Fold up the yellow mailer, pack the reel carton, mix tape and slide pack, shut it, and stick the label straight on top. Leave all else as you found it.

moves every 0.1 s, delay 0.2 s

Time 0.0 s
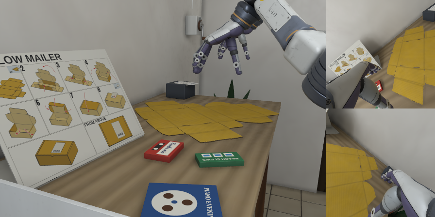C514 R575514562500600500410500543096t515488623i521606624m504606625r487607622l472604602e661494597 L538517460500600500591500458096t515512623i521394624m504394625r487393622l472396602e576512380

hold
R500497500 L500497500
R500491500e500491500 L500491500e500491500
R500482500e500482500 L500482500e500482500
R500474500e500475500 L500474500e500475500
R501471500e499474499 L501471500e499474501
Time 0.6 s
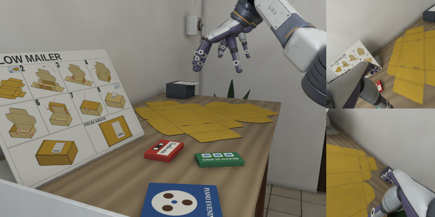C514 R575509562500600500410500543096t515488623i521606624m504606625r487607622l472604602e661490597 L538512460500600500591500458096t515512623i521394624m504394625r487393622l472396602e576509380

R500474500e499476499 L500474500e499476501
R500479500e500479500 L500479500e500480501
R499484500e500481501 L499484500e501481499
R500489500e501485501 L500489500e502485498
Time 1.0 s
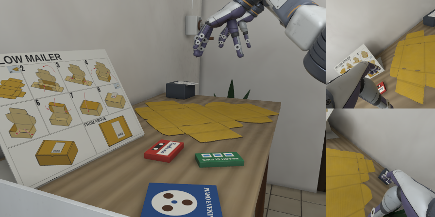C514 R575500562500600500410500543096t515488623i521606624m504606625r487607622l472604602e661481597 L538503460500600500591500458096t515512623i521394624m504394625r487393622l472396602e575499381

hold
hold
hold
hold
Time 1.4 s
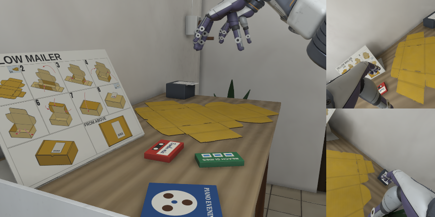C514 R575497561500600500410500543096t515488623i521606624m504606625r487607622l472604602e662477597 L538500460500600500591500458096t515512623i521394624m504394625r487393622l472396602e576496380

hold
Lt501500500i500499500
Lt520488503i501493497m500496500r500499500
Lt550458495i502483492m500486497r499491497l499498499
Lt558429477i504469479m500466488r498484494l495492495
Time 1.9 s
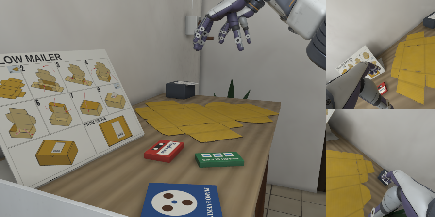C514 R575497562500600500410500543096t515488623i521606624m504606625r487607622l472604602e662477597 L538500460500600500591500458096t528506625i522392623m504391625r487392621l472396602e576496380

Lt533413458i505471478m500466485r496471483l491486489
Lt493424456m500473483l491486486
Lt477454473i502491491m500486488r498486489l494491490
Li501495494m501492492r499491491l497496495
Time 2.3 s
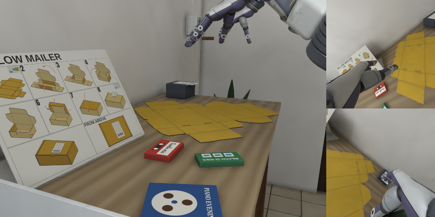C514 R575497562500600500410500543096t515488623i521606624m504606625r487607622l472604602e662477597 L538500460500600500591500458043t576417586i526364605m504354610r484365607l464383593e576496380

Lt492494497r499493493l498497496
Lt496497499i500496496m500499498
R500501498499500500500
R499502495496500500500 Li500497496
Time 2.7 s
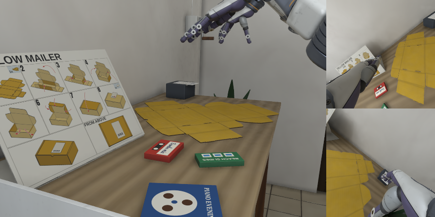C514 R575497562500600500410500543096t515488623i521606624m504606625r487607622l472604602e662477597 L538500460500600500591500458028t557397575i527361602m505347602r483355598l461381590e576496380

R498504490492500501500 Lt501501500i500499499
R497505484488500501500e501505501 Lt501500500
R497506479484500501500e501506501 Lt500500499i500500499
R497506474480500501500e501507501 Lt499499500i500499499
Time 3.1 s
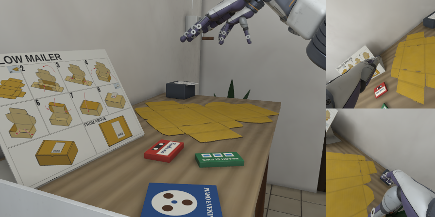C514 R574498558499600491410503542096t515488623i521606624m504606625r487607622l472604602e661479597 L538500460500600500591500458029t556397575i526359600m504347602r483355597l461381590e576496380

R497505469475501501500e502511502 Li500498497
R497503464470502501500e504512503
R498499461465503499500e503513502 Li500498497
R499492459461505498500e503515502 Li500497497
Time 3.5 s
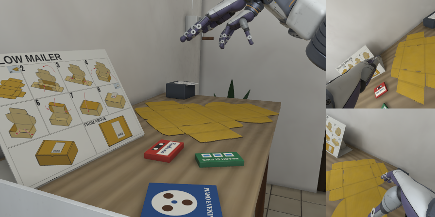C514 R573500545497592460410515541096t515488623i521606624m504606625r487607622l472604602e662482598 L538500460500600500591500458028t556396575i526359600m504347602r483355597l461381590e576496380

R499486460457507496500e505518503
R498478462452508494500e506519503 Li501498497
R497471468449509491500e505519502 Li501499498
R496463476445511488500e505521501 Li500501500
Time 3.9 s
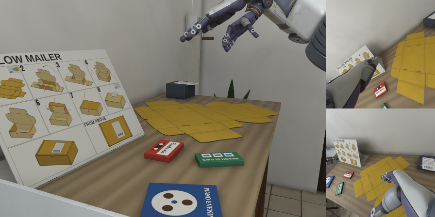C514 R572492525494548413415543530096t515488623i521606624m504606625r487607622l472604602e663488598 L538500460500600500591500458029t555396575i527356597m504347602r483355597l461381590e576496380

R493457486442513484500e508522502
R490455500439514481500e508523501 Li500500501
R485455515436514477500e509523501 Ll499497497
R481461529434513474500e509523500
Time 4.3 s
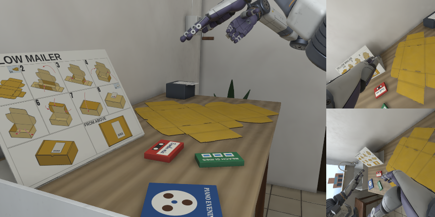C514 R569475520482485403428569502096t515488623i521606624m504606625r487607622l472604602e666496599 L538500460500600500591500458029t555396575i527357597m504347602r483355597l461381590e576496380

R477474536433512469500e508523499
R474494536432509463500e505523497 Ll500498497
R472511532432506460500e502521496 Ll500498497
R471522529435505461500e499517495
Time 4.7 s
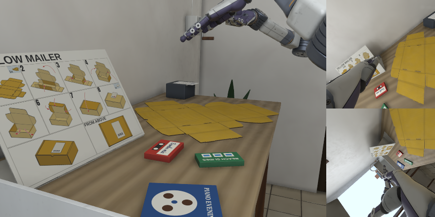C514 R558462536444427461457565437096t515488623i521606624m504606625r487607622l472604602e669505599 L538500460500600500591500458029t555396575i527356597m504347602r483355597l461378587e576496380

R473525526442505465500
R476530523447506467500
R480537519451506466500e495506496
R483548513453506464500e496505497
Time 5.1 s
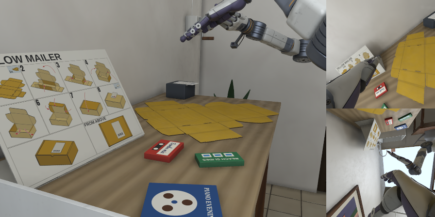C514 R548472548416448513471522407096t515488623i521606624m504606625r487607622l472604602e668510597 L538500460500600500591500458029t555396575i527356597m504347602r483355597l461379587e576496380

R488557506455507463500
R495563501457508462500
R503567501459510460500
R511566509463515460500
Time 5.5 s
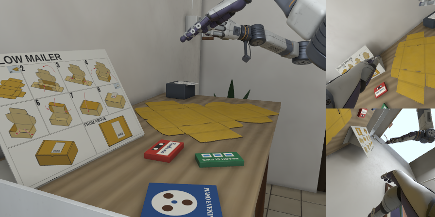C514 R542495552408510537462478410096t515488623i521606624m504606625r487607622l472604602e666512595 L538500460500600500591500458029t555396575i527356597m504347602r483355597l461379587e576496380

R517559520469520463500e501506498
R521550525474523467500
R521538525477523471500
R519525522478524474500
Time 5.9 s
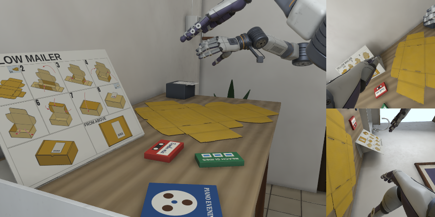C514 R549522558437568538429468437096t515488623i521606624m504606625r487607622l472604602e666514595 L538500460500600500591500458029t555396575i527356597m504347602r483355597l461379587e576496380

R517514519480523477500
R517508515481523479500e491499496
R518506512483521481500e491500496
R519504508484519482500e491499496
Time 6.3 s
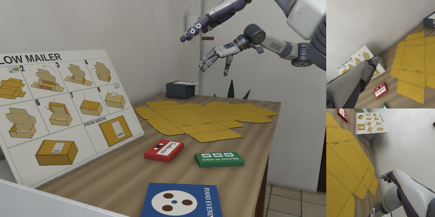C514 R559531566477594526404484476096t515488623i521606624m504606625r487607622l472604602e664514594 L538500460500600500591500458029t555396575i527356597m504347602r483355597l461379587e576496380

R518502506486517483500e492498497
R517501504488515485500e493498497
R516500502490513487500e494498497
R514499501492511489500e495497498
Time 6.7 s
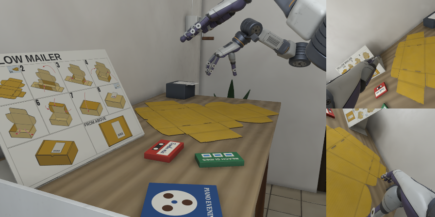C514 R566532567500599511400500497096t515488623i521606624m504606625r487607622l472604602e661514593 L538500460500600500591500458029t555396575i527356597m504347602r483355597l461379587e576496380

R512499501494509490500e495498498
R509500500495507492500
R507499500497505494500
R504499500498503497500
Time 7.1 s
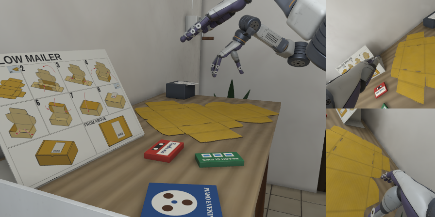C514 R572532567514599500401514509096t515488623i521606624m504606625r487607622l472604602e660513592 L538500460500600500591500458029t555396575i527356597m504347602r483355597l461379587e576496380

R502499500
hold
hold
hold
Rt509505502i500504498m500501500
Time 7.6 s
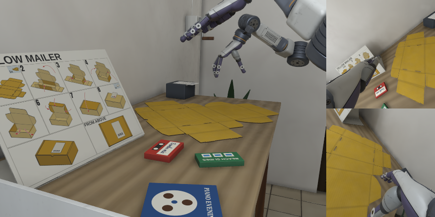C514 R573531567517599498402517512096t515488623i521606624m504606625r487607622l472604602e660513592 L538500460500600500591500458029t555396575i527356597m504347602r483355597l461379587e576496380

Rt540530500i502512494m500511498r500505499l500501500
Rt558560485i504528483m500526493r498515494l497504497
Rt546583465i505535474m500534486r497523488l493511491
Rt505585453i504528476m500528485r496526484l490517485
Rt482558465i502513487m501516488r497517488l491514487
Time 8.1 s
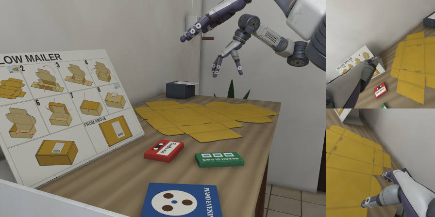C514 R573531567517599498402517512072t575544610i524630611m504632618r486622616l469607601e660513592 L538500460500600500591500458029t555396575i527356597m504347602r483355597l461379587e576496380

Rt479529482m501510491r498514488
Rt492509494i501503496m500507493r499508492
Rt495504498l499501498 L500501500
R500506500t497501501r500502497l499504495 L510511502499505499500
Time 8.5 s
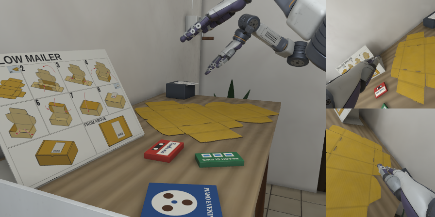C514 R573531567517599498402517512029t559602575i526640601m505650605r483643600l461619590e660513592 L538500460500600500591500458029t555396575i527356597m504347602r483355597l461379587e576496380

R500515500500500499500t497501500r500502498 L523525505498513498500
R501522500t501500500r500502497 L532536508497519498500
R501524500t499501499 L534539509497520498500
R500523501 L533539509497520498500
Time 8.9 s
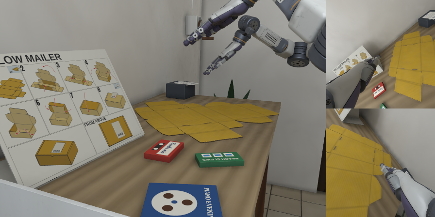C514 R573536567518598498402518512028t556604575i527640601m504653602r483645598l461620589e660515592 L545508461501600498583498445029t555396575i527356597m504347602r483355597l461379587e578499377

R500523501t501500500 L532539510497520497500
R500523500t501499500 L530538511498520497500e508510492
R501523500t499500500 L529539511497520497500
R500521500500501500500t496501500 L528538512497520497500
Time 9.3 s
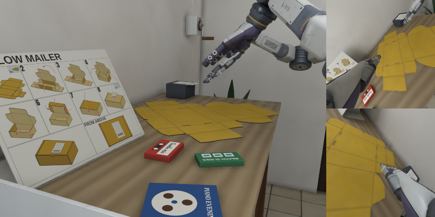C514 R573544567518598498402518512028t557604574i527640601m504653602r483645597l461621588e663519591 L557522464503600493568493427029t555396575i527356597m504347602r483355597l461379587e581505373

R500520500t494502500 L528538514497520497500
R500519500t497501500 L528539516498520497500
R500518501t498501500 L526539516498519497500
R500516500 L525539516497519498500
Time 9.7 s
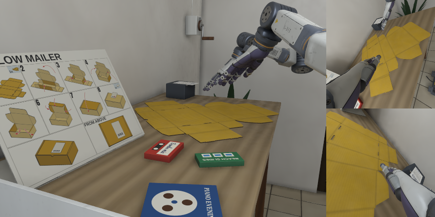C514 R573553567518598498402518512027t553604574i527641601m504653602r483645597l460621588e664522590 L569539470504599488542487410029t555396575i527356597m504347602r483355597l461379587e582510374

R500515500t501500500 L523539516497518498500
R500515500t503499500 L517539513498514498500
R500514500 L510540508499508499500
R500509500 L504529502500503500500
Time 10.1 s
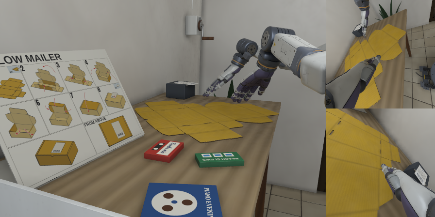C514 R573559567518598498402518512027t553605574i527641601m504653602r483645597l460621588e666525590 L578552475503598483521483404029t555396575i527356597m504347602r483355597l461379587e582518379

L501514500
hold
L500500500
hold
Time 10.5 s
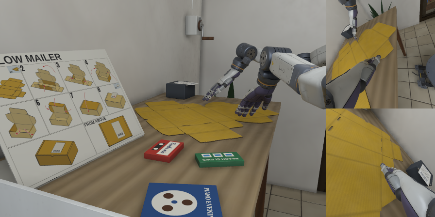C514 R573562567518598498402518513028t555604574i527641601m504653602r483645597l460621588e666526589 L579562476503598483516482403029t555396575i527356597m504347602r483355597l461379587e584521379

R500503499 L500503500
R499512499 L499511500
R498520499 L499518501500499500500
R499520500 L499519501
